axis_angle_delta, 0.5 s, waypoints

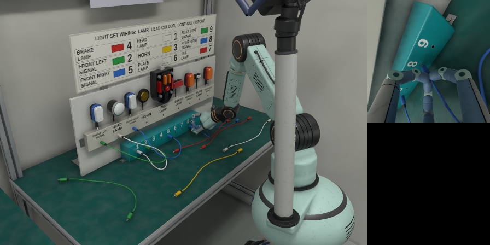R 541 -234 36, 79 6 -62, -62 2 -79, 2, tips 0 -7 130, 9 4 133, -9 4 133. Base. Camera -292 937 774, 54 -71 -44, -79 -62 2

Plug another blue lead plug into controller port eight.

position: 1.4 -0.1 0.1; rotation: 0.30 -0.95 -0.02 0.1; gripper: 0.0; thumb: 0.0 0.5 -0.2; index: -1.1 -0.5 -0.8; middle: 1.2 -0.4 -0.8
base: 0.0 0.0 0.0
